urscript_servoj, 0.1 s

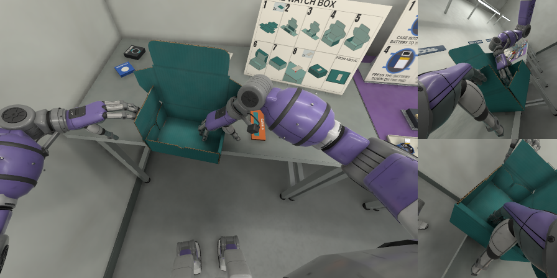R joints 47 35 -51 104 59 -73 -29, 395 -75 877, -3 -16 -99, 23 96 -16, 96, tips 15 -12 123, 21 105 125, 4 107 125, -12 107 122. L joints 24 40 -3 85 112 -78 -82, 419 216 952, 14 -57 -81, -20 78 -59, 96, tips 15 12 123, 21 -106 123, 4 -107 125, -12 -107 121. Torso joints 510. Base. Head -6 60. Camera 102 -7 1388, 50 -5 -87, -10 -99 0
servoj([0.8141, 0.6105, -0.8826, 1.8154, 1.0318, -1.2734, -0.4994]) # right
rq_move(0) # right
set_thumb([0.015, -0.012, 0.123]) # right
set_index([0.021, 0.105, 0.125]) # right
set_middle([0.004, 0.107, 0.125]) # right
set_ring([-0.012, 0.107, 0.122]) # right
servoj([0.4113, 0.6929, -0.0502, 1.4902, 1.9472, -1.3682, -1.4281]) # left
rq_move(0) # left
set_thumb([0.015, 0.012, 0.123]) # left
set_index([0.021, -0.106, 0.123]) # left
set_middle([0.004, -0.107, 0.125]) # left
set_ring([-0.012, -0.107, 0.121]) # left
set_torso([0.510])
set_base([0.000, 0.000, 0.0000])
set_head([-0.1007, 1.0500])

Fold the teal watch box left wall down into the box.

servoj([0.8216, 0.5995, -0.8998, 1.7964, 1.0192, -1.2952, -0.4952]) # right
set_thumb([0.015, -0.013, 0.123]) # right
set_index([0.021, 0.106, 0.124]) # right
set_middle([0.004, 0.108, 0.126]) # right
set_ring([-0.012, 0.107, 0.121]) # right
servoj([0.4771, 0.6851, -0.0945, 1.4647, 1.9395, -1.4139, -1.4281]) # left
set_thumb([0.015, 0.013, 0.123]) # left
set_index([0.021, -0.103, 0.124]) # left
set_middle([0.004, -0.106, 0.125]) # left
set_ring([-0.013, -0.107, 0.122]) # left
set_base([0.000, 0.000, -0.0001])
